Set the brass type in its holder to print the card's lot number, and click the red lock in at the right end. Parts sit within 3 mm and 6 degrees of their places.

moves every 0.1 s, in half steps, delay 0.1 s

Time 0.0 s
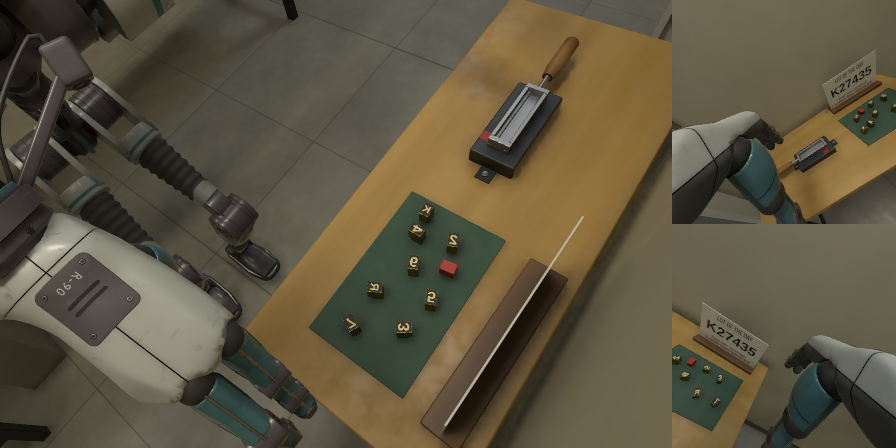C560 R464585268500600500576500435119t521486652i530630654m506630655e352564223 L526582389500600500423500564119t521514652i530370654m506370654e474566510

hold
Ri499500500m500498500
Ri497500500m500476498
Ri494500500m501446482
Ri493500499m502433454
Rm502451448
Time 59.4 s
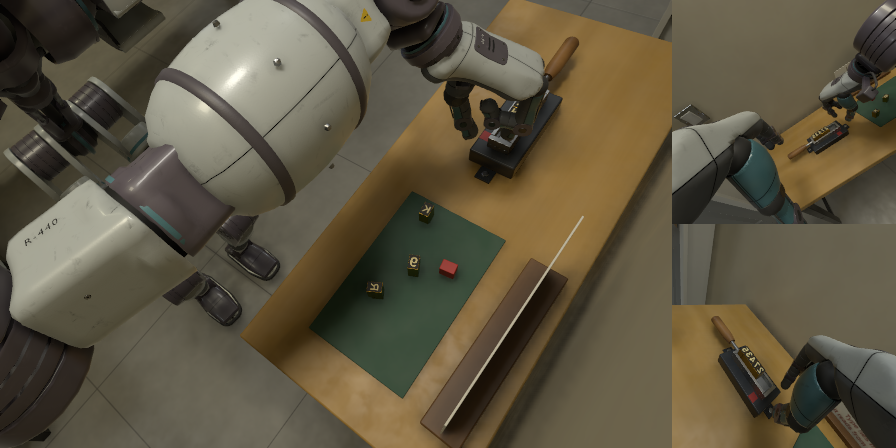C560 R531621342502600499598498483013t521534653i523582655m509553591e422568264 L532582409500600500424500564119t521514652i530372654m506370654e456559521

R441510446504418500500e421544415
R445516445504422500500e430542432
R449520449504426502500e445552449
R455522455504432502500e458562463
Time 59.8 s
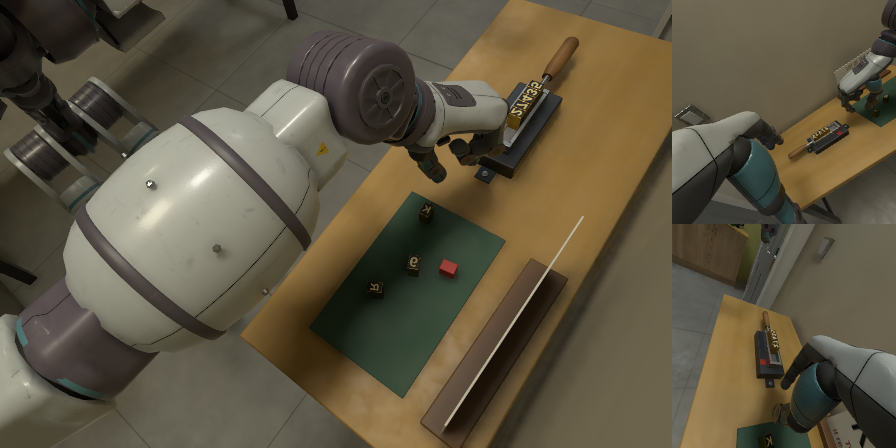C560 R518623331503600500591497540014t521534653i523582655m509554592e406576246 L532582409500600500423500564119t521514652i530372654m506370654e456559521

R459526460504442502500e475562478
R470520470504456502500e483546487
R481514481502472502500
R489508491500484502500
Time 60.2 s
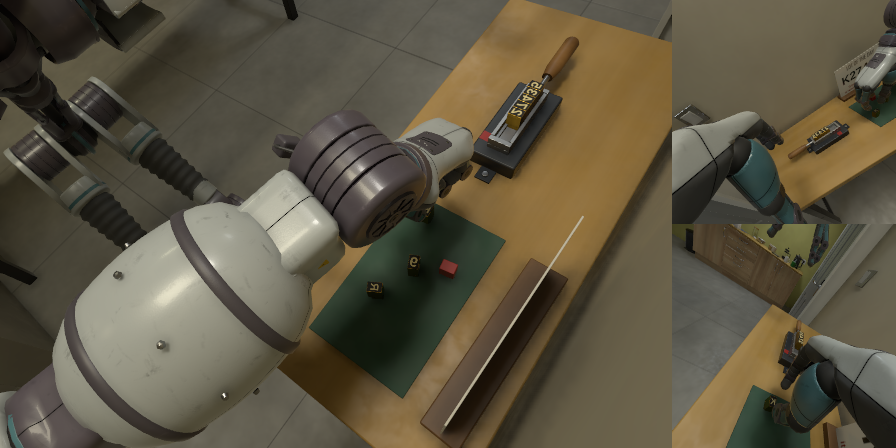C560 R510627323502600503567496574014t521534653i523582655m509554593e399587240 L532582409500600500423500564119t521514652i530372654m506370654e456559521

hold
hold
hold
hold
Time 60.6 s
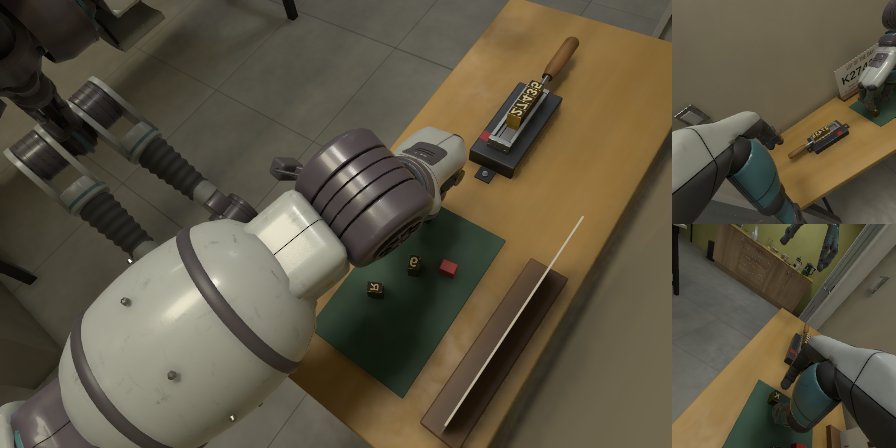C560 R509628322502600503562497578014t521534653i523582655m509554593e398589240 L532582409500600500423500564119t521514652i530372654m506370654e456559521

R504510508498502500500
R509520515498504502500
R507528514498504502500
R502528504t500501500i500499500
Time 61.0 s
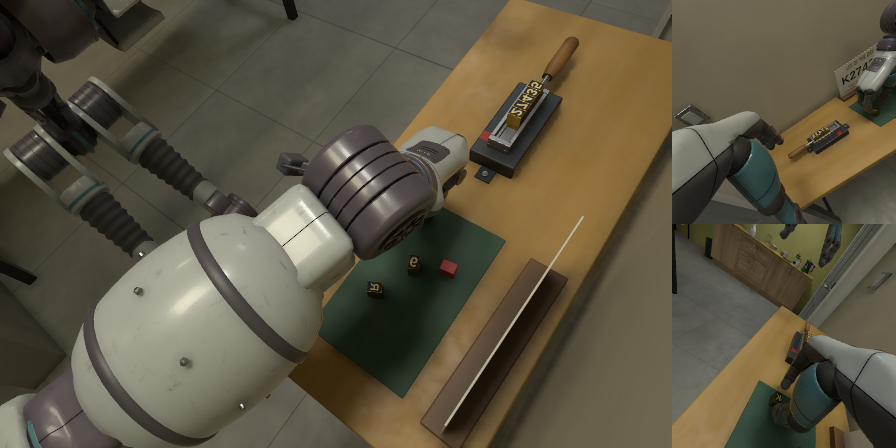C560 R510631324500600502563498577014t521534653i523582655m509554593e400589241 L532582409500600500423500564119t521514652i530372654m506370654e456559521

R500524500t500504500i500496500
R500516498t500504500
R500510500t500504500i500495500
Rt500504500i501495500
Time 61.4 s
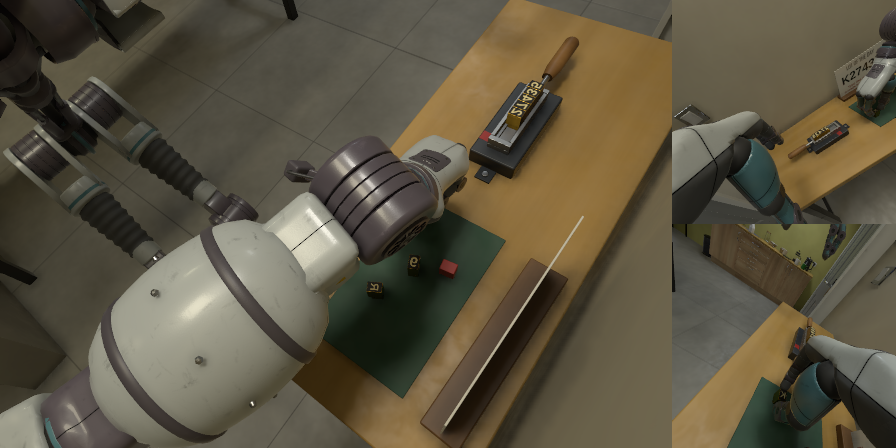C560 R510635324500600502564498577009t521537653i523579655m509554593e400592241 L532582409500600500423500564119t521514652i530372654m506370654e456559521

Ri501495500
R500502500t500502499i500498499
Rt501507498i501493498m500500498
Rt501512496i502488496m500499496
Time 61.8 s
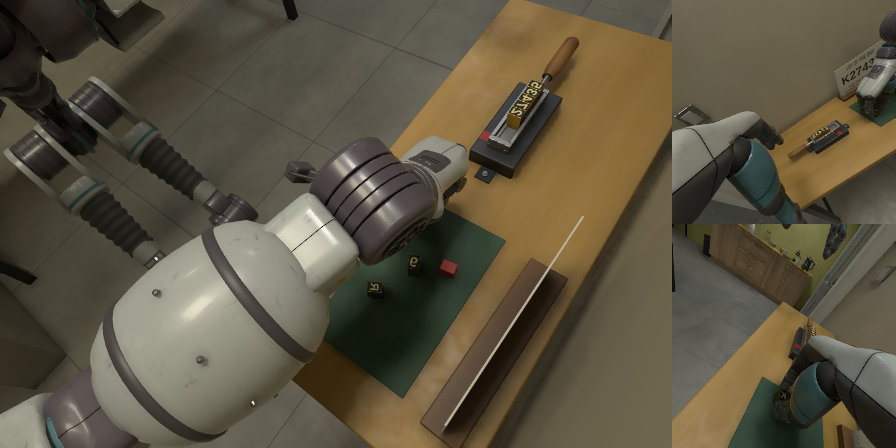C560 R510636324500600502564498577006t521539653i524576655m509554593e400592241 L532582409500600500423500564119t521514652i530372654m506370654e456559521

R500498500t501513496i502487496
R500488500i502487496m500500496
R500476500m500500496e498480498
R504464504500508500500m500500496
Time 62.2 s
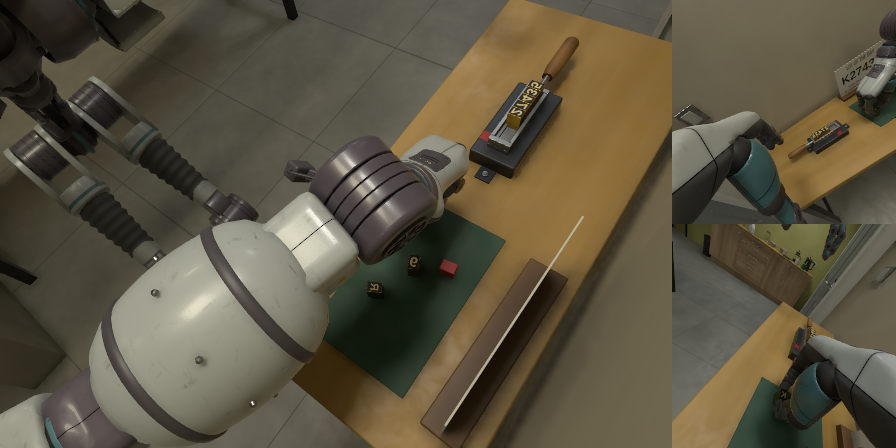C560 R510635324500600502564498577004t521540652i524575655m509553588e400592241 L532582409500600500423500564119t521514652i530372654m506370654e456559521

R511456511500518500500m500500496
R523454523500538500500
R536456532500556500500m500500496
R543460539500566498500
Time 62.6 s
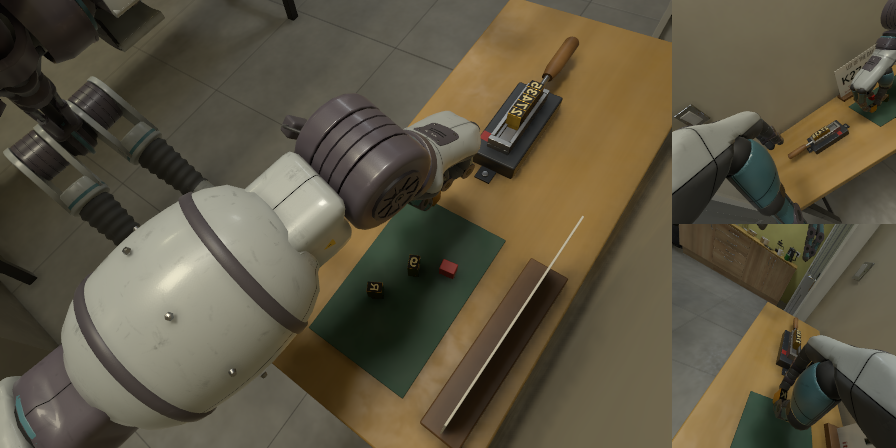C560 R513626327500600502578498563004t521540652i524575655m509554583e401584242 L532582409500600500423500564119t521514652i530372654m506370654e456559521

R545466543498570498500e542462537
R547478543498576498500t502512497m500501498
R549492545500578498500
R551496545498580496500
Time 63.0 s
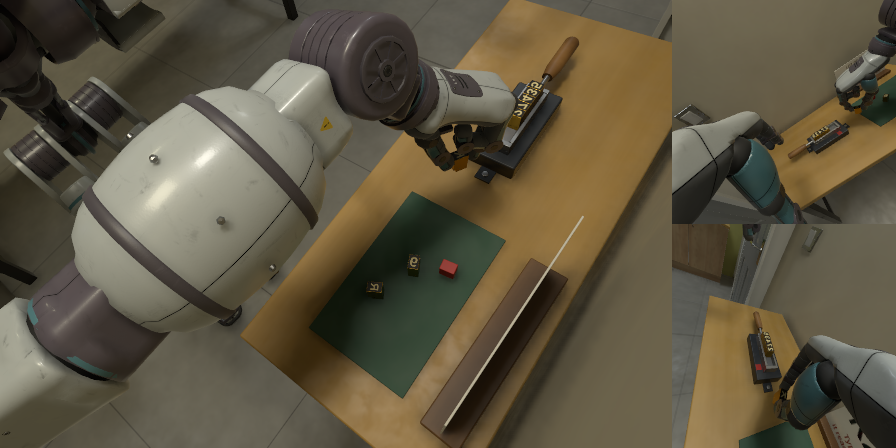C560 R523620335501600502599498516004t521540652i524575655m509554580e410575250 L532582409500600500423500564119t521514652i530372654m506370654e456559521

R549502547498580498500m500502499e576464591
R549500547496578498500e577462603
R549500545496576498500e573470610
R542500537496566498500e567482608
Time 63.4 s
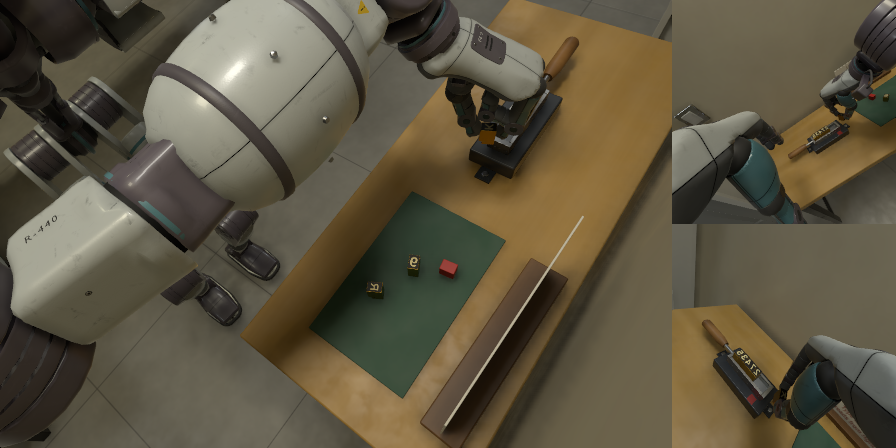C560 R533620345502600500592498461005t522540653i524575655m509556579e425567267 L532582409500600501423500564119t521514652i530372654m506370654e456559521

R534500530496554498500e552488593
R523500521498538498500e534494566
R513500513498524498500
R506500506498512500500
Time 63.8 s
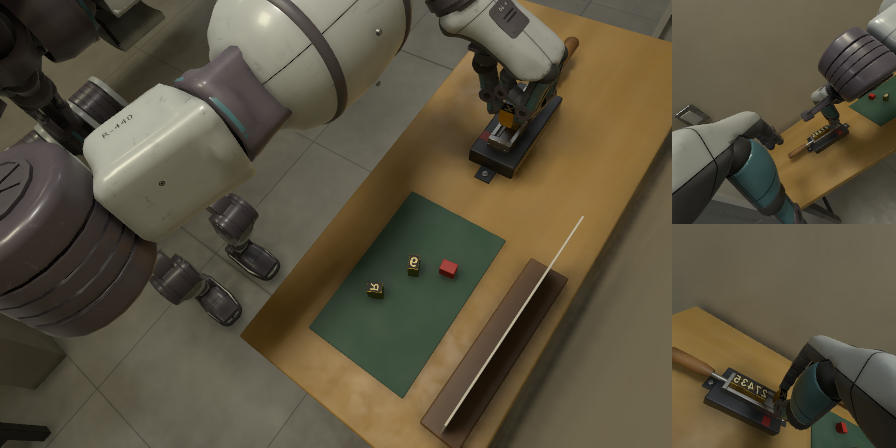C560 R539620350503600499573497432005t522540653i524575655m509556579e435565286 L532583409500600500423500564119t521514652i530372654m506370654e456559521

R502500502
hold
hold
hold
R502514504502500498500
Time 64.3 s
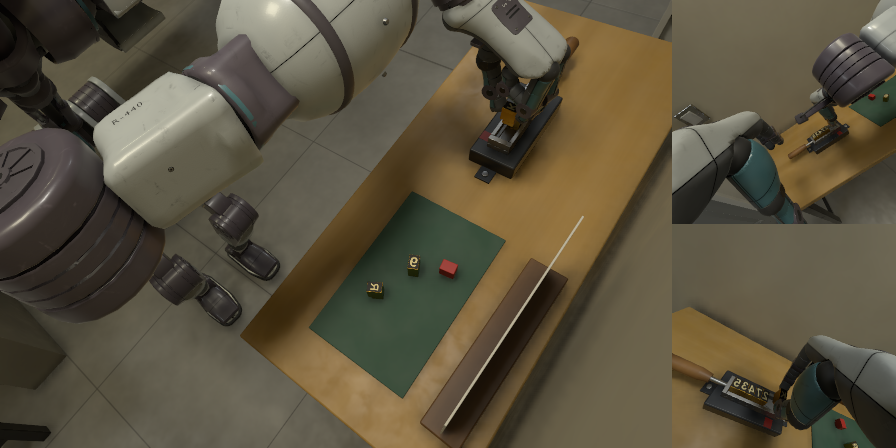C560 R540620351503600498571496430005t522540653i524575655m509556579e437565289 L532582409500600500423500564119t521514652i530372654m506370654e456559521

R504526506
R504528502
R504518500
R504512500
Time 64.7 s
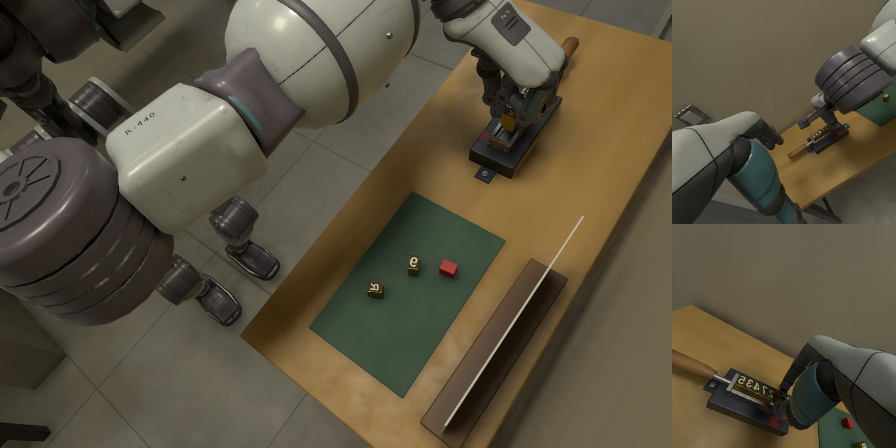C560 R541624351504600499571496430005t522540653i524575655m509556579e437568289 L532582409500600500423500564119t521514652i530372654m506370654e456559521

R504508500
R504508502
R502508504
R502508504
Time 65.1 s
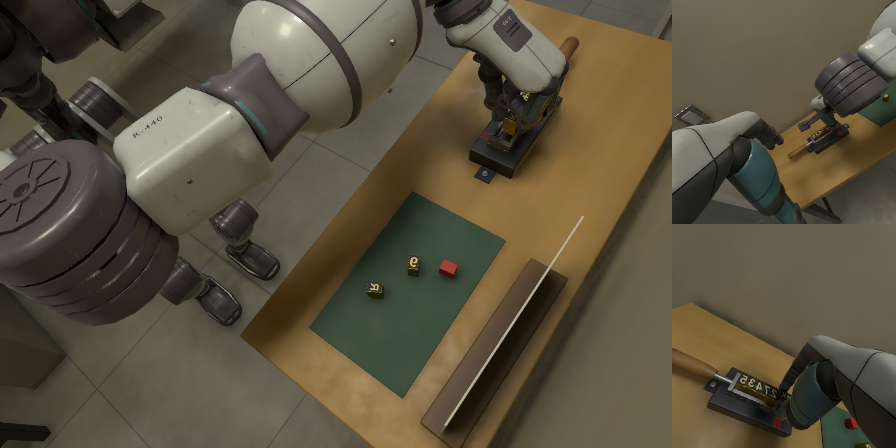C560 R541626352504600499571496430005t522540653i524575655m509556579e438569289 L532582409500600500423500564119t521514652i530372654m506370654e456559521

R500506502
R500504502
hold
hold
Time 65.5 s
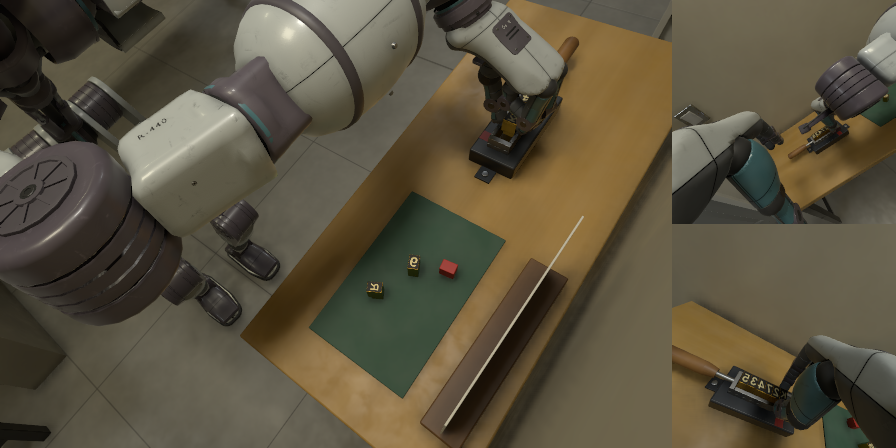C560 R541628352504600499571496430005t521540653i524575655m509556579e438570290 L532582409500600500423500564119t521514652i530372654m506370654e456559521

R500500500t502509498i502490497
Rt501503499i501497499
Rt500499500i500501500
R500500500
Rt500499500
R500496498t500499500i500501500
R496482494t500497500i499503500e494486492
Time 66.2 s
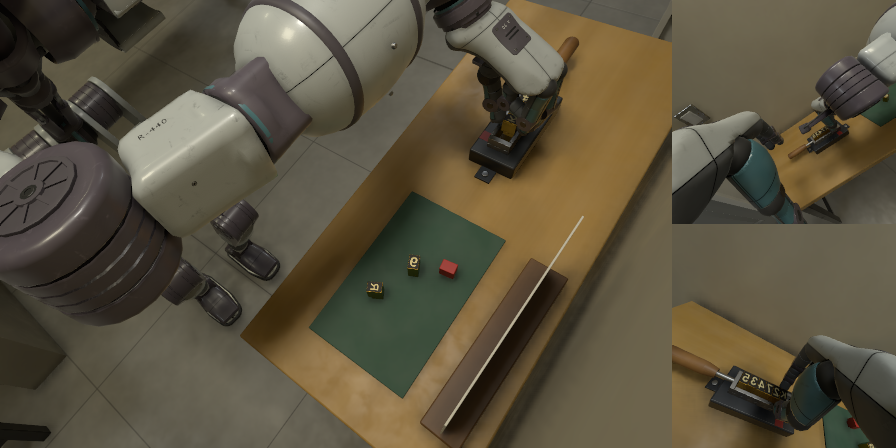C560 R541628352504600499571496430008t521538653i524577655m509556579e438570289 L532582409500600500423500564119t521514652i530372654m506370654e456559521

R489468485500498500500t500496500i499504500e487478481
R471468454500496500500t500498500m500499503e471476450
R453480421500494502500t500499500m500498508e451484415
R437490392500492502500i500501500m500498509e433494390
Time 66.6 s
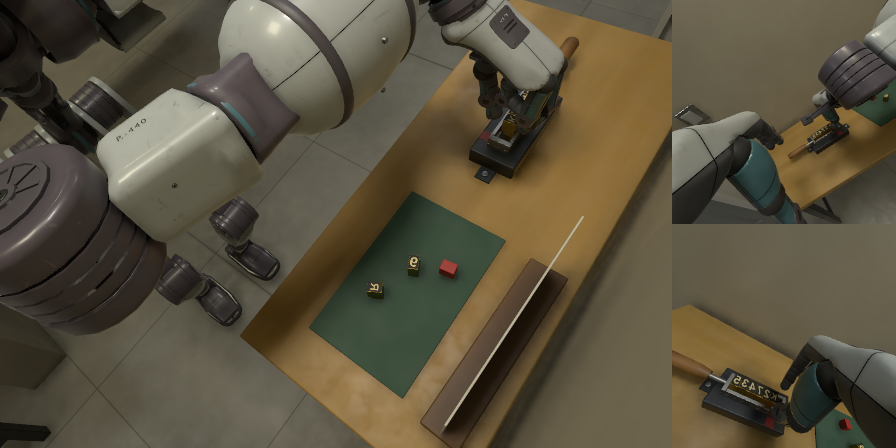C560 R539623348504600499572496431013t521535653i523580655m509556579e435566285 L533582409500600500423500564119t521514652i530372654m506370654e456559521

R426498376500492502500m499500506e418498381
R422506373500492502500m499501505e406500380
R424514378500492502500m500500503e405506392
R433528396500492504500m500500503e414520409 Le502504500
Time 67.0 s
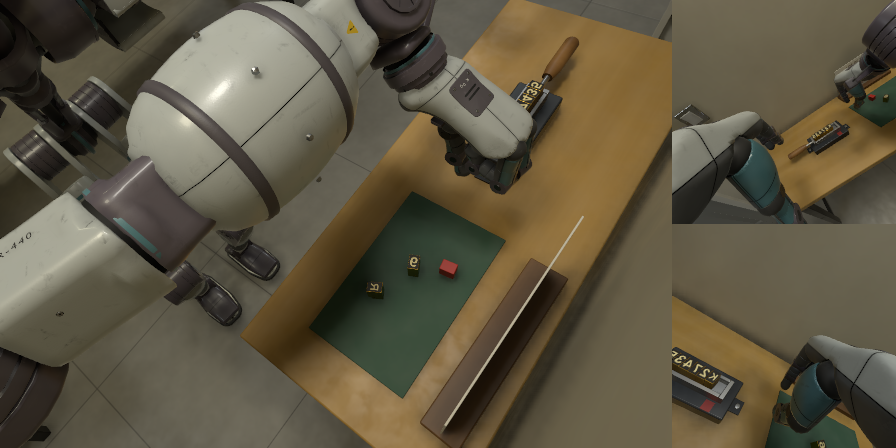C560 R525621324504600498576496435013t521535653i523582655m508554588e419565261 L533582409500600500423500564119t521514652i530372654m506370654e456559521

R449530415500494502500m500500503e428516430
R464530442500496502500e451518455
R482514465500498502500
R491508485
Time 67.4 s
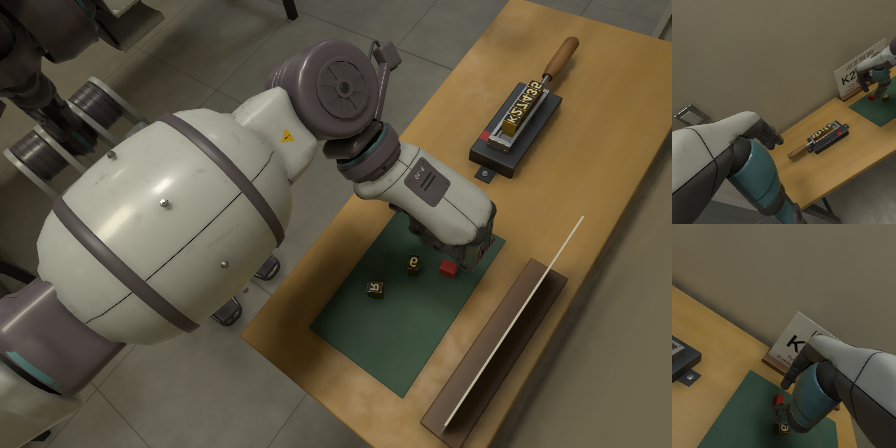C560 R513627306503600499579496439013t521535653i523582655m509554592e403569245 L532582409500600500423500564119t521514652i530372654m506370654e456559521

hold
hold
hold
hold
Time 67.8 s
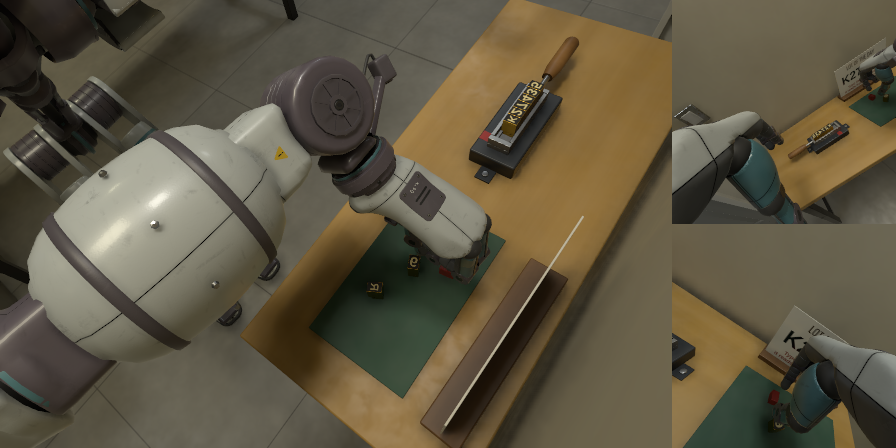C560 R512628304502600499579497439013t521535653i523582655m508554592e402570244 L532582409500600500423500564119t521514652i530372654m506370654e456559521

R508508498
R514518495
R512528495
R504530498i500498500
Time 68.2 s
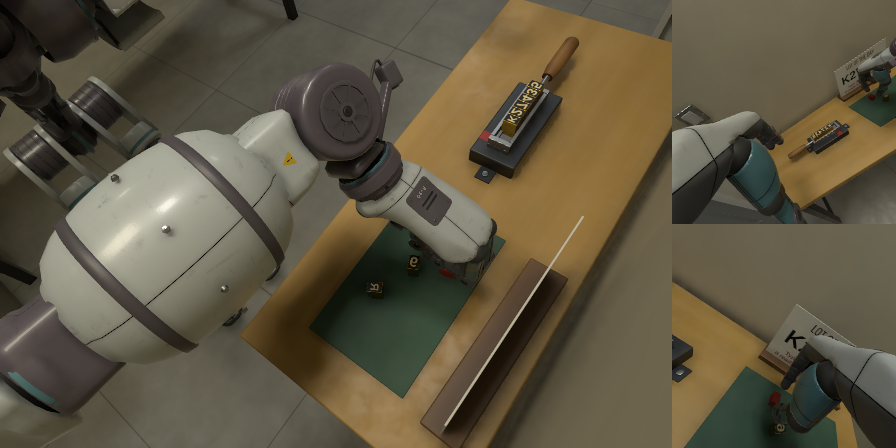C560 R514631303502600499579497439013t521535653i523582655m508554592e403571244 L532582409500600500423500564119t521514652i530372654m506370654e456559521

R500524500t500504500i500495500
R500516502
R500508502i500495500
R500506500t500503500i501495500
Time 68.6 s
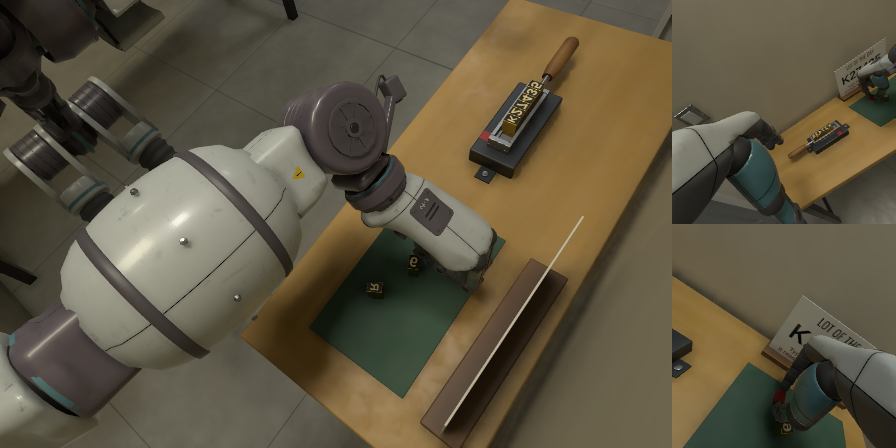C560 R514635303502600499579497439008t521538653i523577655m508554593e403574244 L532582409500600500423500564119t521514652i530372654m506370654e456559521

R500502500i500499500
Rt501503499i501495498
Rt501508498i502490497m500500496
Rt501512496i502486495
